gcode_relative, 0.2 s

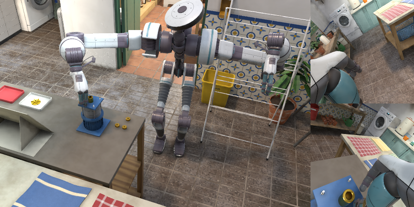R 740 -435 210, 0 0 -100, 91 41 0, 11, tips 24 35 154, 24 78 155, 8 54 93. L 416 527 258, 0 0 -100, -100 0 0, 119, tips 21 14 152, 30 -130 154, 6 -130 154. Base. Camera 1956 128 1253, -77 -11 -63, -17 98 4

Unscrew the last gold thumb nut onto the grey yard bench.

T1 G91 G1 X-2.1 Y-11.6 Z-0.7 A0.2 B-0.1 C2.1 S0.0
M100 (base) 0.2 0.3 0.0
